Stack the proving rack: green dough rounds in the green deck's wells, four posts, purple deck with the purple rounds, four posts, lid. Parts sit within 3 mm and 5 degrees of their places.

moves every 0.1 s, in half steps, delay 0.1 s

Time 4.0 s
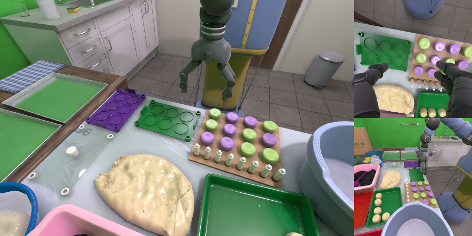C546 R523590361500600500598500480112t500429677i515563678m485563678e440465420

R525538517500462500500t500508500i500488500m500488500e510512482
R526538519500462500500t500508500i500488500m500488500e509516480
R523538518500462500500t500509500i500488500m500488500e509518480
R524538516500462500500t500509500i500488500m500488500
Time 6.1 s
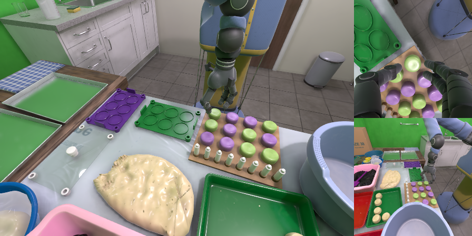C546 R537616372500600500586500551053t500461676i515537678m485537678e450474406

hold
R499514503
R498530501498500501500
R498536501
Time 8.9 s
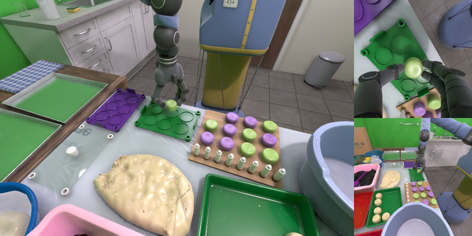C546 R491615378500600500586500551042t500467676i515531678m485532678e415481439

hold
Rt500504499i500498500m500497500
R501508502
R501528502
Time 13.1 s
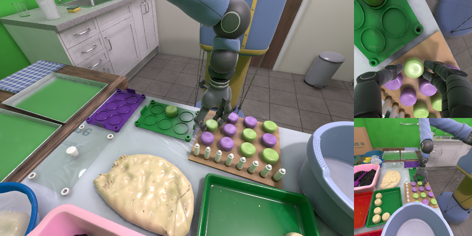C546 R530624355500600500586500551049t500464676i515535678m485535678e447486403

R502500503t500502500i500499500m500499500
Rt500503499i500498499m500498499
Rt500505499i500497499m500497499
R503494501i500497500
R503478501e499486506
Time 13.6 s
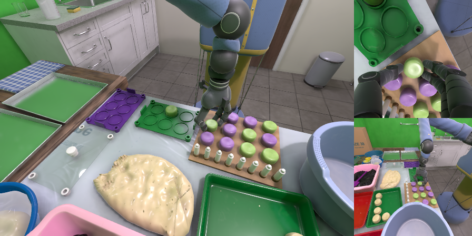C546 R530624355500600500586500551044t500466676i515533677m485533678e447486403

R498462504500498500500t500503499m500497500e492476514
R482452516500486500500e480468529
R463456528500470500500t500503499e464468541
R445470537500456500500e454472550
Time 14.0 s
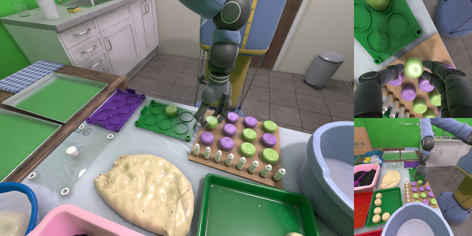C546 R528617357500600500582500557043t500467676i515532678m485532678e444479409

R437486542501448502500
R433498547501444502500
R434500546501446502500
R444500539501460502500
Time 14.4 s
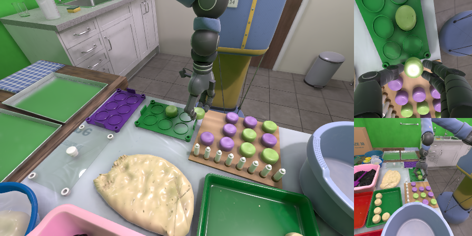C546 R514615366500600499556500583043t500467676i515532678m485532678e433476420

R460500530500474500500e468498536
R481500514500488500500e484496519
R494498506501496502500e493504504
R503496501t500503500i500497499m500497499e499504498
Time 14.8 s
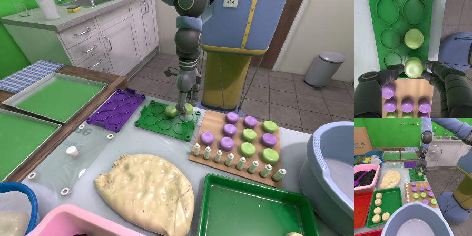C546 R507615371501600499541500591042t500467676i515532678m485532678e428475425

hold
R503500501
R501516502
R501536502t500504499
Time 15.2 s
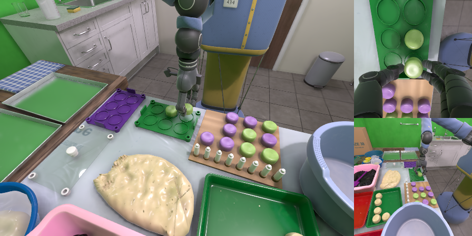C546 R507615371500600500541500591042t500467676i515531678m485531678e429476424

R503540501
R503530501
R503514501
R501502502
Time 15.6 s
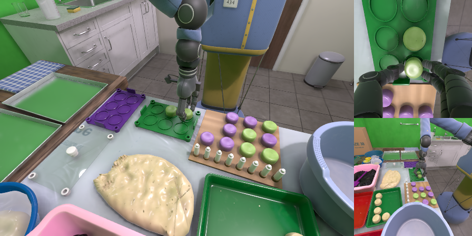C546 R507623371500600500541500591041t500468676i515531678m485531678e429481422

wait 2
Rt500502500i500498500m500498500
R503496501t500501500i500499500m500499500
Rt500499500i500501500m500501500
Rt500498500i500502500m500502500
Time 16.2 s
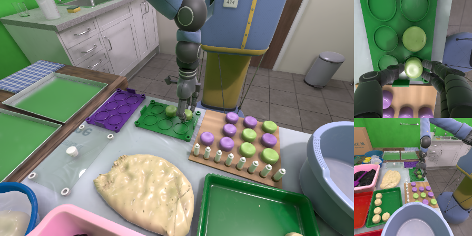C546 R507623371500600500541500591041t500468676i515531678m485531678e428481422

Rt500496500i500504500m500504500
Rt500496500i500505500m500505500
Rt500496500
hold
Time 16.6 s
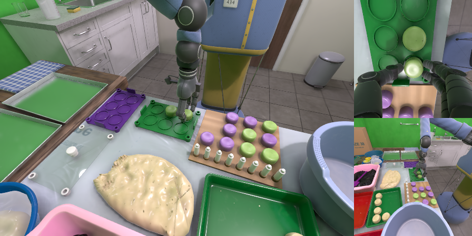C546 R507623371500600500541500591050t500464677i515535678m485536678e429481422

R501494502t500498500
R501480502i500501500e498488508
R507464500e501480509
R528460496500496500500e514478496
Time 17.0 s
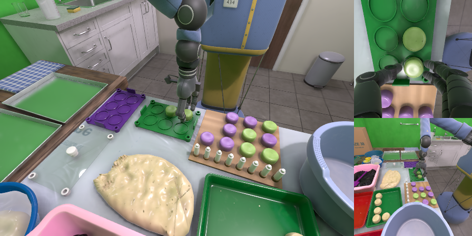C546 R507621371500600500541500591053t500461677i515537678m485537678e429478423

R555466489500492500500e532482475
R583478481500486500500e557484452
R603490476500480500500e571496437
R614498476500476500500e585500428
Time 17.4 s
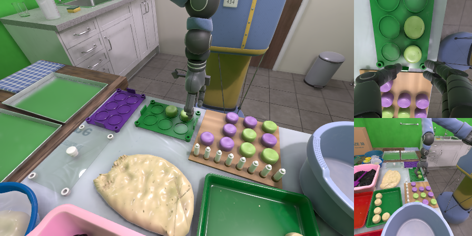C546 R516615369500600500536500593054t500461677i515537678m485537678e436475418

R616500475500474500500e589500431
R613498477500472500500e588500438
R614498476500470500500e591504441
R614498476500470500500e593506445
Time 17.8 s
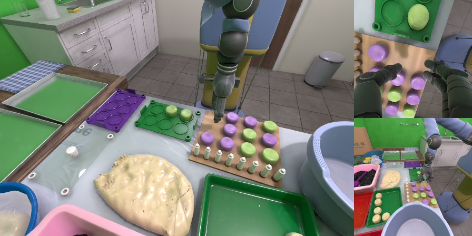C546 R540615363500600500518500598054t500461677i515537678m485537678e455474403

R615498473499472498500e593506449
R613498474499474498500e595504455
R614498476499474498500e597506459
R613498477499476498500e594510462
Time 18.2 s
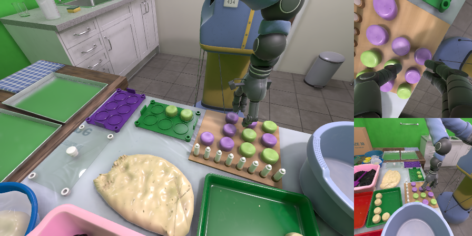C546 R563616358500600500498500600054t500461677i515537678m485537678e476474392

R604498478500480500500e589510468
R582500484500486500500e572510476
R556500488499490498500
R527498495
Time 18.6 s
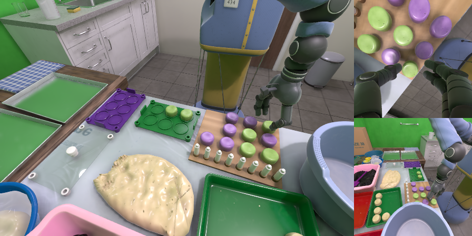C546 R585616353499600501483499598054t500461677i515537678m485537678e497475385

R509498499
hold
hold
R503516501
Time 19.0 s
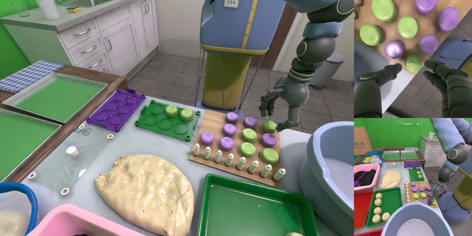C546 R587616352500600500481500598054t500461677i515537678m485537678e497475385

R504532500498500501500
R504538500
R504530500t500504500i500496500m500496500
R501518502t500505500i500495500m500495500
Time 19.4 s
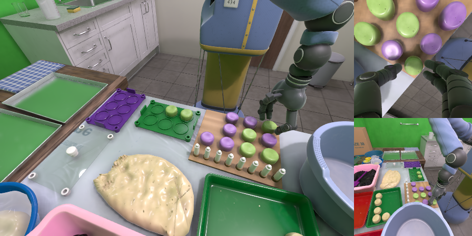C546 R588622352500600500481500598054t500461677i515537678m485537678e499480383

Rt500505500
Rt500504500i500496500m500496500
Ri500499500m500499500
Rt500503499i500498499m500498499
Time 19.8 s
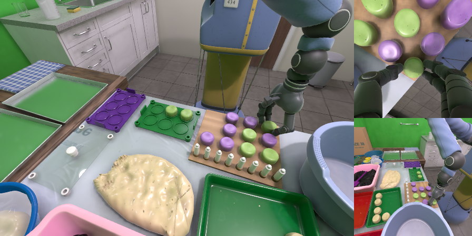C546 R588624352500600500481500598045t500466677i515533678m485533678e499481383

Rt500505498i500496499m500497499
R503496501t500505499
R501478502
R497458502m500497500
R479446508500498500500e475460520
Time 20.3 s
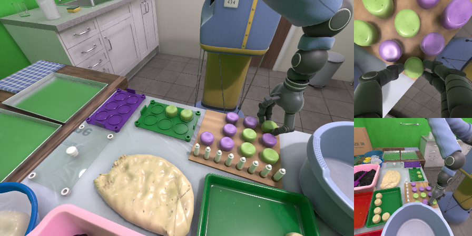C546 R587621352500600500481500598043t500467676i515533678m485533678e498478384

R457446515500496500500
R428458524500494500500
R405476529501494502500
R392492532501492502500e407484539
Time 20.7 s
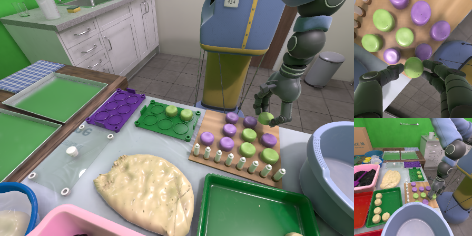C546 R576612355500600499478501598042t500467676i515532678m485532678e484471391

R391498533503490501500e406490542
R391500533501490502500e404492546
R392498532500490500500m500496499e409492550
R391500533501490502500e409492554
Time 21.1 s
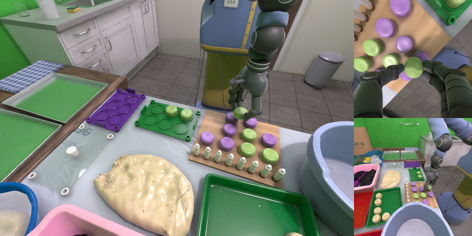C546 R556612361500600500472500596042t500468676i515532678m485532678e469469398

R391500533501488502500e413494557
R391500533501488502500e410498561
R391498533501488502500e411500565
R392500532501490502500e415504567
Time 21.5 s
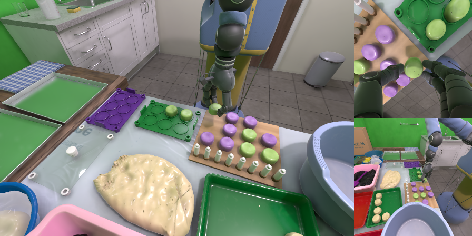C546 R530612368501600500464501593041t500468676i515532678m485531678e446467414

R391498533501490502500e418502572
R391498533501490502500e420504576
R392498534501490502500e422506579
R391500533499490503500e424508583
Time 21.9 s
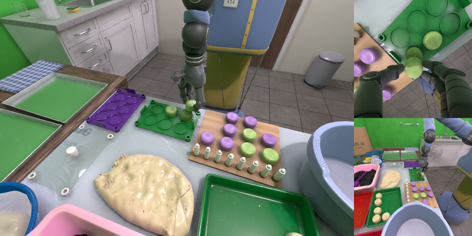C546 R506613375501600500456500590041t500468676i515531678m485531678e428467430

R394498531498490501500e431510583
R394500531501492502500e434512583
R403500530501494502500
R427506522501494502500e447536559
